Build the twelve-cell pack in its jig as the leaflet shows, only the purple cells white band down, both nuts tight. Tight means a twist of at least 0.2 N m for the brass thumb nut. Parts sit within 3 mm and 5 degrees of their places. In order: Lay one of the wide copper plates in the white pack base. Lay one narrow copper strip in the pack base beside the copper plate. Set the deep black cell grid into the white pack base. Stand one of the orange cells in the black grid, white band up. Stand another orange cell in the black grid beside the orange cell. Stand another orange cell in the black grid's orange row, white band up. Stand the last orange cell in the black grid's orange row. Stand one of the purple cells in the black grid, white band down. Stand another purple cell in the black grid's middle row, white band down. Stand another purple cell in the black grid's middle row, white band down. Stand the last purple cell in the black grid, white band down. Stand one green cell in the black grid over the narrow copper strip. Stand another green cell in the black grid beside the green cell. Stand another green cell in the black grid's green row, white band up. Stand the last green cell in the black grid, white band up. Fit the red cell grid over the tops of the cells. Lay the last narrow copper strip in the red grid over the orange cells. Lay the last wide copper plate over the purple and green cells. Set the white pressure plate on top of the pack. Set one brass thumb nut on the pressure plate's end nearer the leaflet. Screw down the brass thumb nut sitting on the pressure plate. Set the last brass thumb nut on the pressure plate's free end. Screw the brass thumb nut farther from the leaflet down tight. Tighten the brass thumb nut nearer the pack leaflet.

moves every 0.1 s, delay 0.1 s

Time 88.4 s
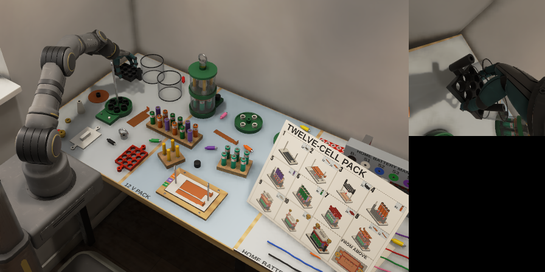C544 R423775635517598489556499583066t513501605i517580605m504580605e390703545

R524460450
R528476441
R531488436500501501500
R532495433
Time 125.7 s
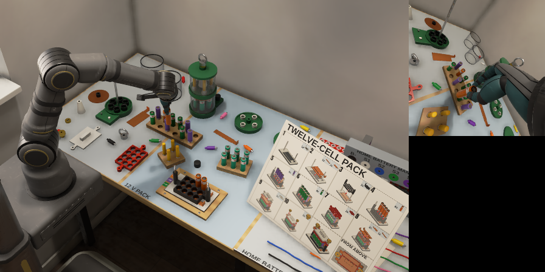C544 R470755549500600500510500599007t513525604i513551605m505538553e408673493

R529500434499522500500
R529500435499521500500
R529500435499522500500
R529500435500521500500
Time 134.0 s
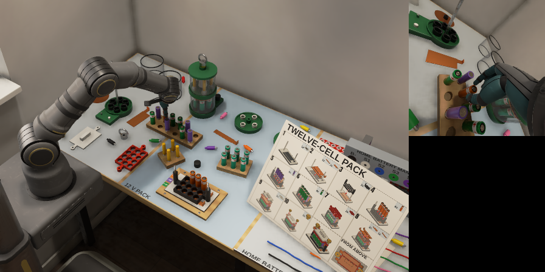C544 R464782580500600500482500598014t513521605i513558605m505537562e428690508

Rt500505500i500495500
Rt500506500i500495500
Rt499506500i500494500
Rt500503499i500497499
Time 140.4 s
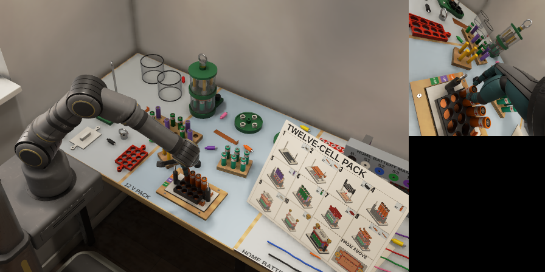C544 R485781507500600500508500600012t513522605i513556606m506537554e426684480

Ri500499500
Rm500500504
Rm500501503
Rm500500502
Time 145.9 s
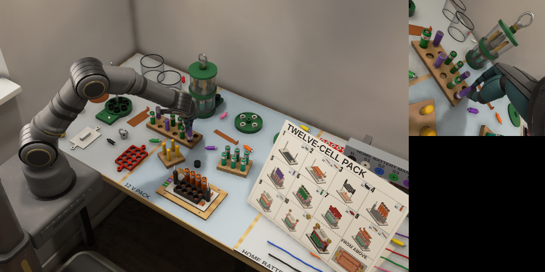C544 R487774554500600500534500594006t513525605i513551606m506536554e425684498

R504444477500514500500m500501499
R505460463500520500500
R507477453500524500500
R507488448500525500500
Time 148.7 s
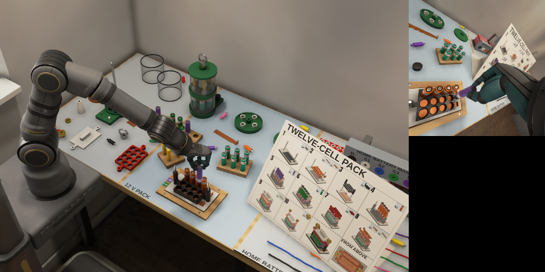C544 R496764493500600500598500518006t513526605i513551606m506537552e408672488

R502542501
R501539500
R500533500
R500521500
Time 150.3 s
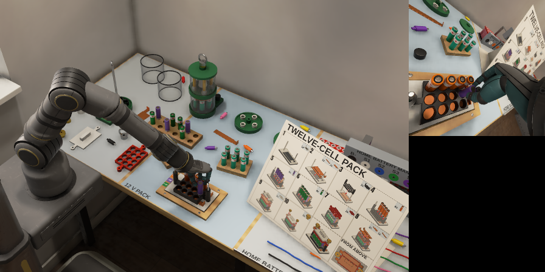C544 R497781493500600500598500518010t513523605i513553606m506537552e417678479

Rt500500499m500499504
Rt500501500m500499506
Rt500501500m500499506
Rm499500505
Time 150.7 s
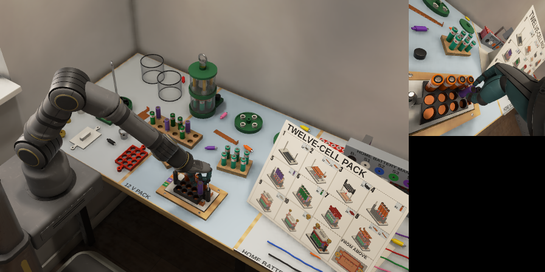C544 R497781493500600500598500518011t513522605i513556606m506536558e417678479

Rm499500502
Rm500500502
Rm500500502
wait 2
R500483502500499500500t500497500i500503499m500501501
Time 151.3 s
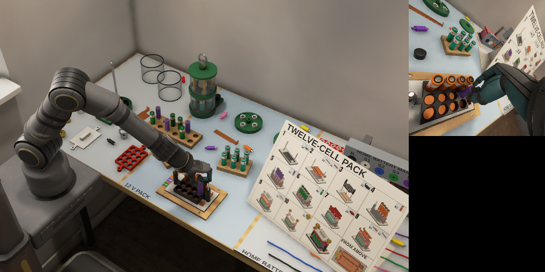C544 R497781493500600500598500518011t513522605i513556606m505536561e417678479

R499467506500498500500
R493461519500491500500
R488468532500485500500
R484481539500479500500i499501500
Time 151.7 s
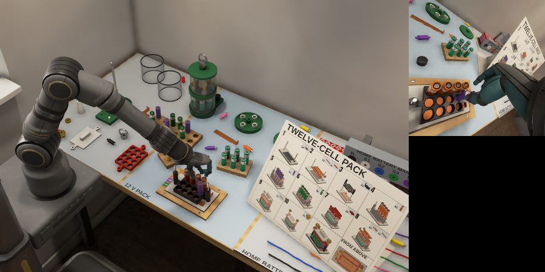C544 R496772496501600500597499523015t513520605i513559605m505537562e413674485

R483491542500476500500
R483497542500474500500
R483499542500473501500
R484500542500473501500
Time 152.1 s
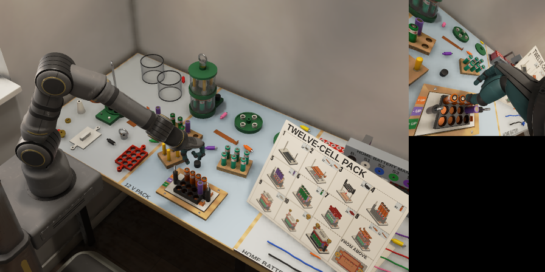C544 R490769508501600500588500547016t513520605i513559605m505537562e408672487

R484500542500474501500
R484500542501474500500e504502506
R484500542501474500500
R484499541501474500500
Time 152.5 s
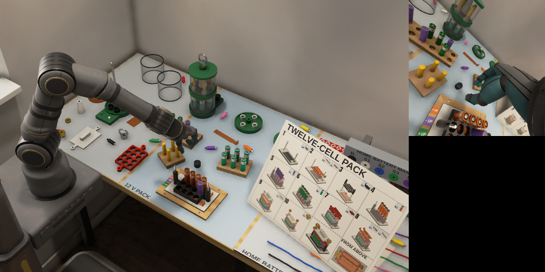C544 R484769523500600500569500572016t513520605i512559605m505537562e409673488

R484499541500474500500
R484500541500474500500
R484500541500473500500
R484500542500473500500
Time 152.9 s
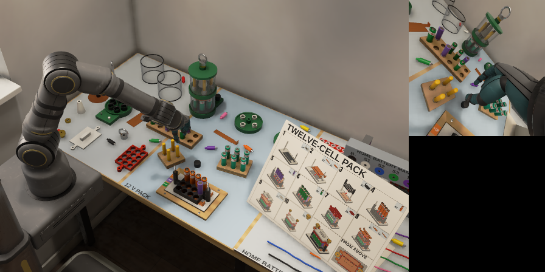C544 R480769534500600500549500587016t513520605i512559605m505537562e411674490

R484500541500474500500
R483500542500474501500
R483500541500474501500
R484499542500474500500
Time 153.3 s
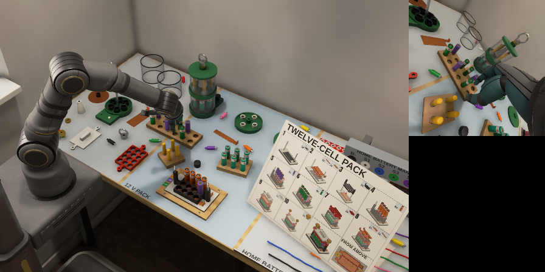C544 R475769547500600500522500598016t513520605i512559605m505537562e415676492

R484500542501474500500
R483501544501475500500
R482505544500477500500
R485514536500483500500
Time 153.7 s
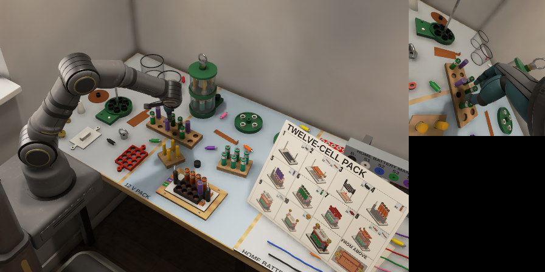C544 R468769562500600500491500600016t513520605i512559605m505537562e421680498

R490522524500490500500
R496520512
hold
hold
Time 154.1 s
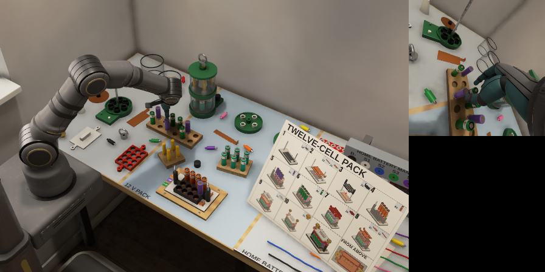C544 R466775568500600500482500598016t513520605i512559605m505537562e424684501

R500501500
hold
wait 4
R500507500
R500515499
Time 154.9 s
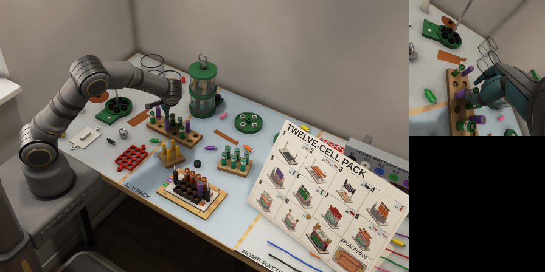C544 R466776568500600500482500598016t513520605i512559605m505537562e425684501

R500519499
R500518499
R500513500
R500507500
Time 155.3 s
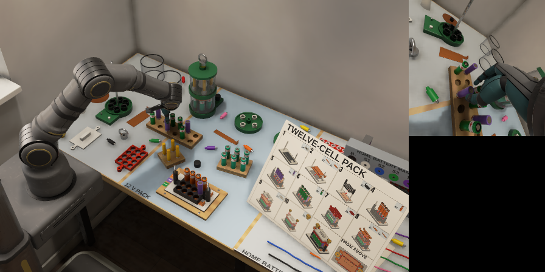C544 R466780568500600500482500598016t513520605i512559605m505537562e427686502

hold
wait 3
Rt500503500i500498500
Rt500506500i500496500
hold
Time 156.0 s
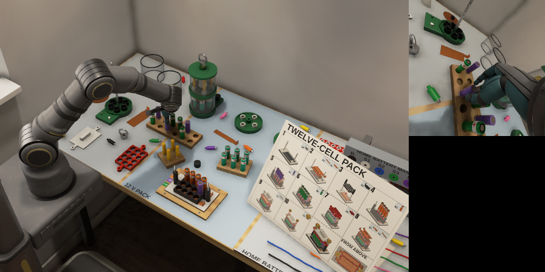C544 R466782568500600500482500598015t513520605i512559605m505537562e428687502

Rt500505500i500496500
Rt500505500i500496500
Ri501496500
Rt500501500i500499500
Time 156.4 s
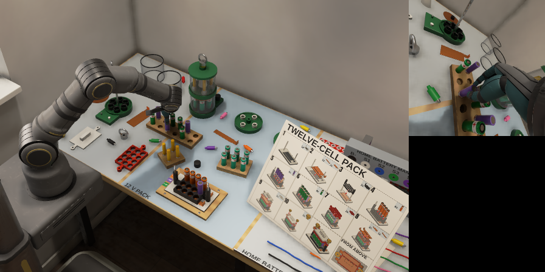C544 R466782568500600500482500598006t513526605i513554606m505537562e428687502

Rt500505498i501495498m500500499
Rt501509497i501492497m500500497
Ri501491498
Rt501509497i501492498m500500497
Rm500500497
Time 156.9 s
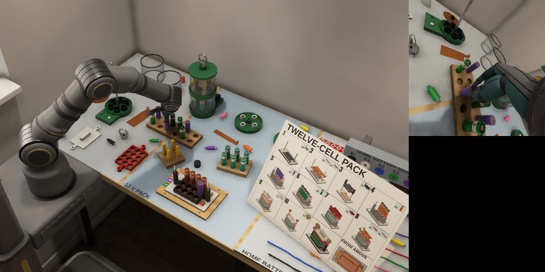C544 R466782568500600500482500598005t513527604i513554605m505537560e428687502

hold
Rm500500497
hold
hold
R500483500m500500498
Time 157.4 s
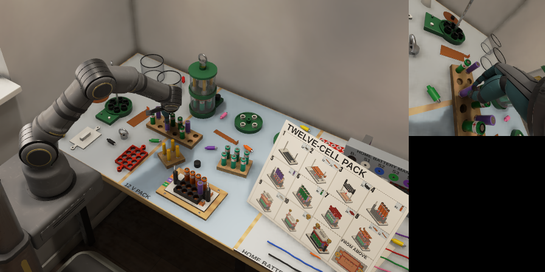C544 R466782568500600500482500598005t513528604i513553605m506537556e428687502

R501466500
R501447499
R502438496m500501498
R506439484
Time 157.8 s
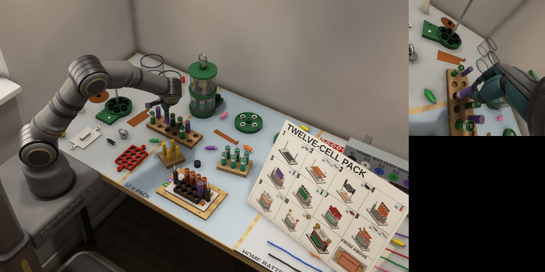C544 R466772568500600500482500598005t513528604i513554605m506537554e424684501

R511447469
R517464452
R521480441
R523492434
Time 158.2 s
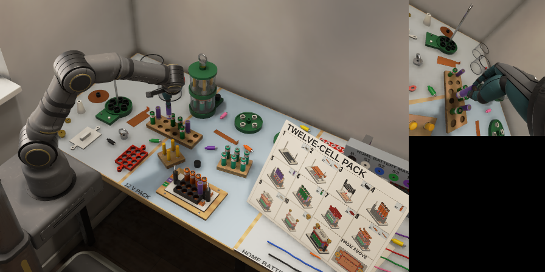C544 R470756556501600500482500598005t513528604i513554605m506538553e416677495

R524498432
R524500432
R524500432
R524500432
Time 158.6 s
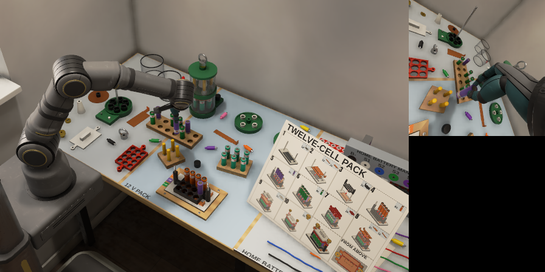C544 R477755537500600500482500598005t513528604i513554605m506538553e417677490

R524500431
R525500431
R524500432
R523504436
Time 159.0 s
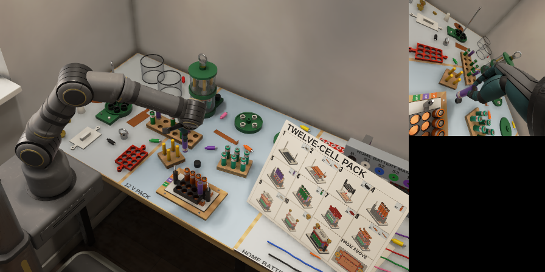C544 R486755513500600500482500598005t513528604i513554605m506538553e421680483

R520509443
R515518457
R510523473
R505520486
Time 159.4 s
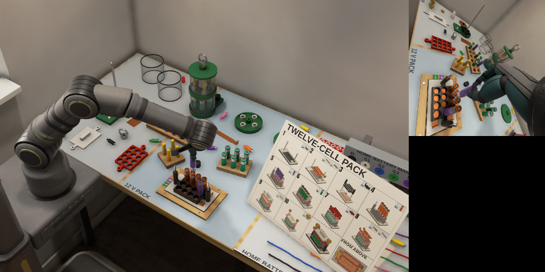C544 R491758498500600500482500598005t513528604i513554605m506538553e425683479

R502512495
hold
hold
hold
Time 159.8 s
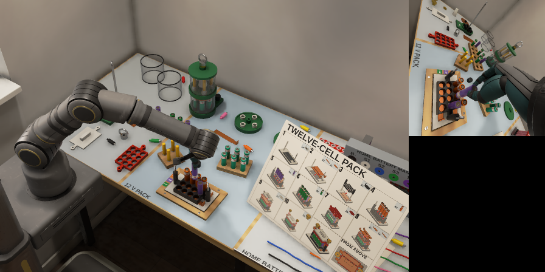C544 R492763496500600500482500598005t513528604i513554605m506538553e428686477

R500500501
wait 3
R500512500
R500525500501500500500
R500537499502500501500
R500541499503500501500
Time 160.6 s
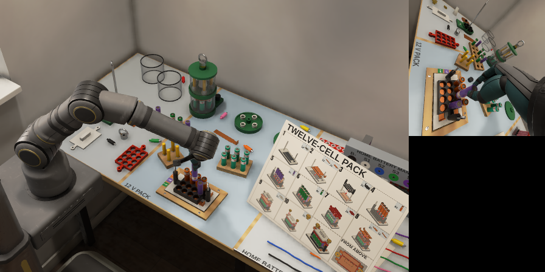C544 R492765496500600500482500598005t513528604i513554605m506538553e429687477

R499537499
R499531499502500500500
R499520500
hold
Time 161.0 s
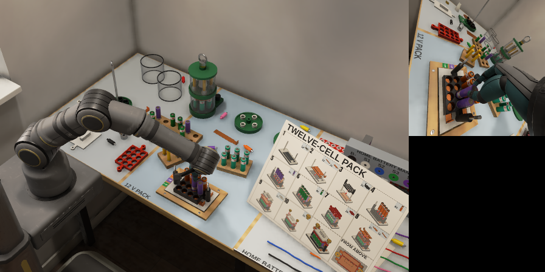C544 R492777496499600503482497598005t513528604i513554605m506538553e433692475

hold
hold
hold
Rt501506498i501493498
Rt500502500i500498500
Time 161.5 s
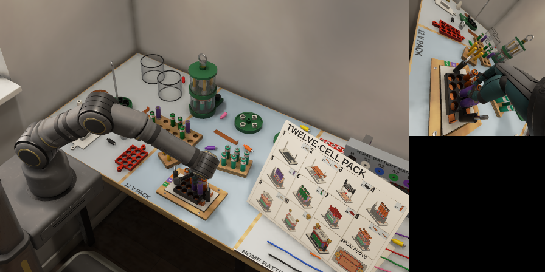C544 R491780496499600504482496598005t513528604i513554605m506538553e434693475

Rt500499500i500501500
Rt500499500i500502500
Rt500499500
hold
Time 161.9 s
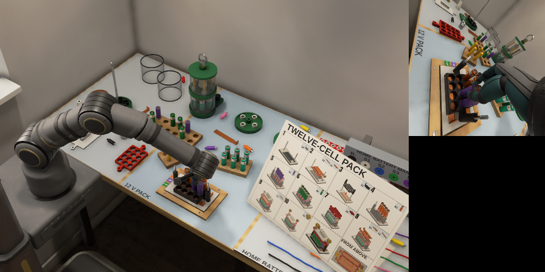C544 R491780496499600504482496598008t513526604i513555605m506538553e434693475

hold
hold
R500483502t500495500i500503500m500499504
R500468507t500494500m500498506
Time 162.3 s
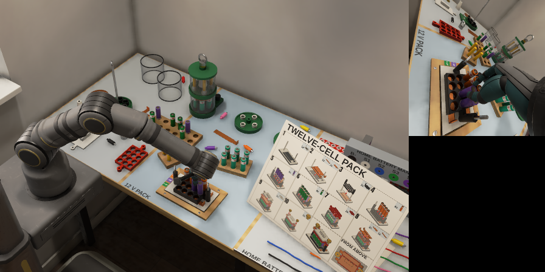C544 R491780496499600504482496598009t513525604i513556605m506538553e434693475

R498464525m500498506
R496472545m500500505
R494484563499500500500m500500504
R493492571m500501503
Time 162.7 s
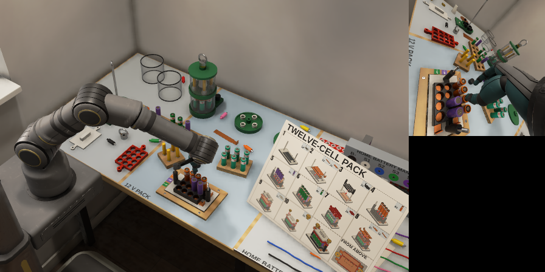C544 R491770504499600503482497598015t513520604i513559605m506536560e430688477

R492497575499500500500
R492499575499500500500
R493499576
R493500575499500500500
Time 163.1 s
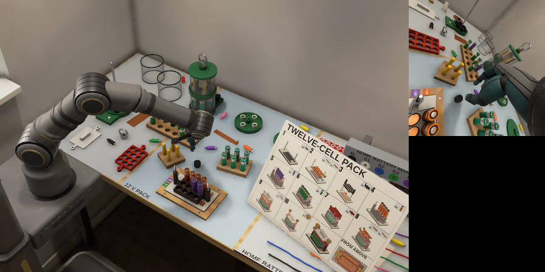C544 R489769526499600502482498598015t513520604i513559605m506537562e429686485

R493500576
R493500575499500499500
R492501572
R493504566
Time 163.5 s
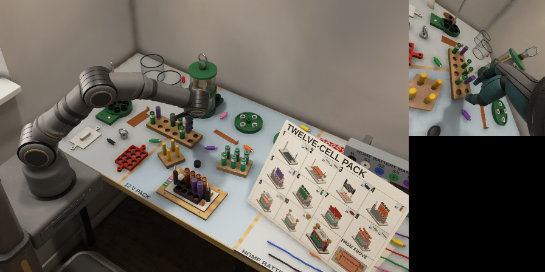C544 R486769553500600500482500598015t513520604i513559605m506537562e431689497

R495514548
R497522530500500500500
R498520514
hold
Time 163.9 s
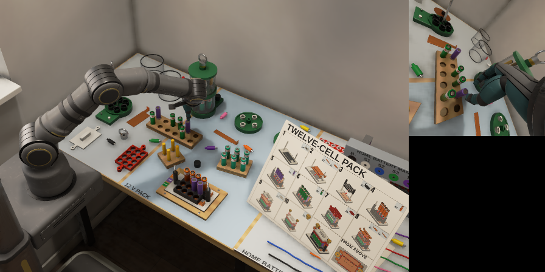C544 R485774565500600500482500598015t513520604i513559605m506537562e432692502

hold
R500501500
hold
hold
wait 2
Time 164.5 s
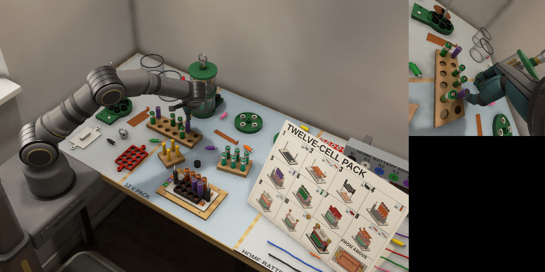C544 R485776566500600500482500598015t513520604i513559605m506537562e433694503

R500500500
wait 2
R500507500
R501515499500500499500
R501519499
R501518500
R500513500
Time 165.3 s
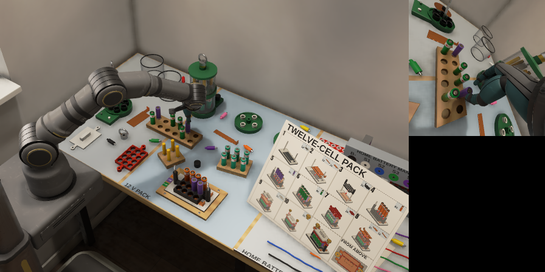C544 R485779566500600500482500598015t513520604i513559605m506537562e434695503

hold
hold
hold
hold
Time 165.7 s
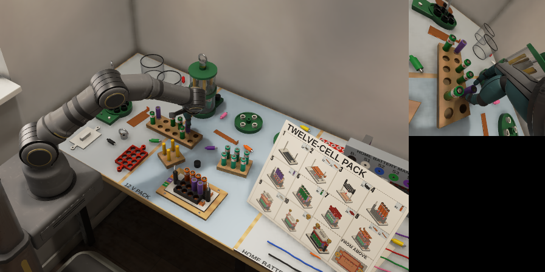C544 R485782566501600500482500598015t513520604i513559605m506537562e435697504

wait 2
Rt500505500i500496500
hold
Ri500495500
Rt500504500i500495500
Rt500504500i500495500
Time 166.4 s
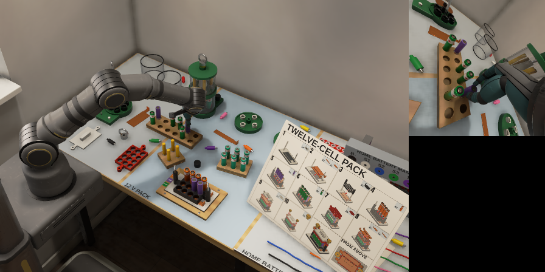C544 R485782566501600500482500598008t513525604i513554605m506537562e435697504

Rt500502500i500499500
Rt500503499i501496499
Rt500507497i501492497m500500498
Rt500509497i501490497m500500497
Rt500510497
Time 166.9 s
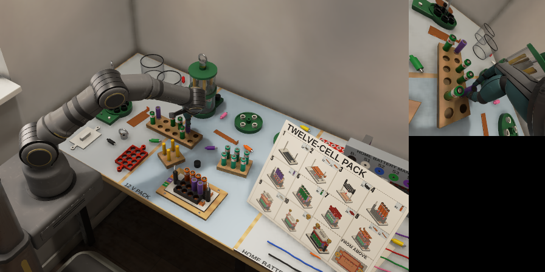C544 R485782566501600500482500598006t513526604i513552605m506537561e435697504

Rt501509498m500500497
hold
Rm500500497
Rt501506498i501494498
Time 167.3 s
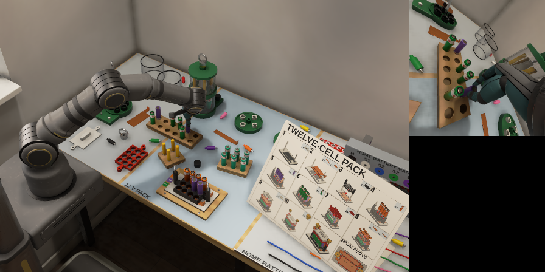C544 R485782566501600500482500598006t513526604i513552605m506537558e435697504

Rt500504499i500496499m500500497
Rm500500499
R500497500
R500483500i501496499m500500501
R500465500
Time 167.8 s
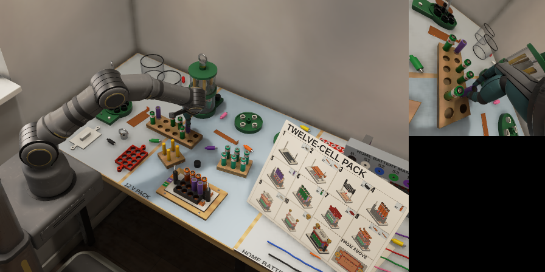C544 R485782566501600500482500598007t513525604i513553605m506537555e435697503

R500447499
R500437496
R501439482t501505499i500495499
R501448465t501506498i500494498
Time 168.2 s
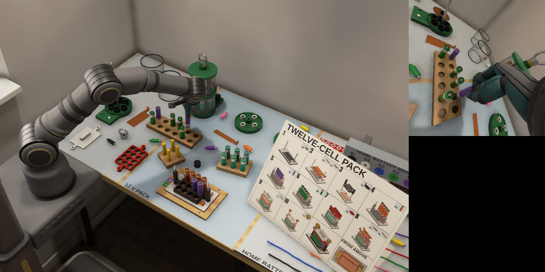C544 R485769565501600500482500598007t513525604i513553605m506537556e431691502

R501465447t501507498i501493498m500500499
R501481436t501508498i501492497m500500498
R502492430i502491497
R502498427t501509498m500500498
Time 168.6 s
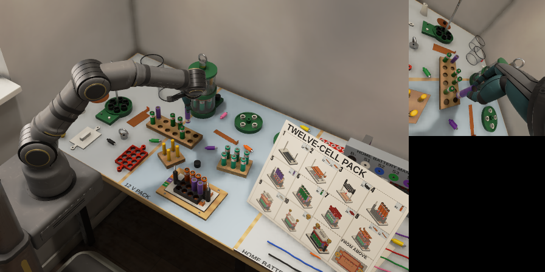C544 R485756549501600500482500598006t513526604i513552605m506537555e424682494

R502499427
R502500426m500501499
R502499427499500501500
R501501428t501508498i500493498
